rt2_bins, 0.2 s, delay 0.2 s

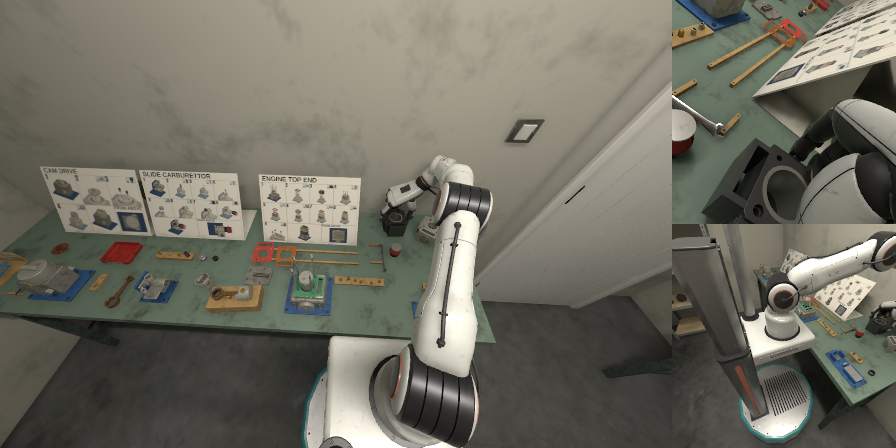R 714 -72 869, -1 0 -100, -8 100 0, 64, tips 22 9 177, 21 123 178, 9 64 89, -14 60 79, -31 60 72. Base. Head 3 49. Camera 22 160 1634, 65 3 -76, 5 -100 0

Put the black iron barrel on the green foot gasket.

0 124 129 142 128 128 104 164 128 128 128 128 128 128 128 128 128 128 128 128 128 128 128 128 128 128 128 128
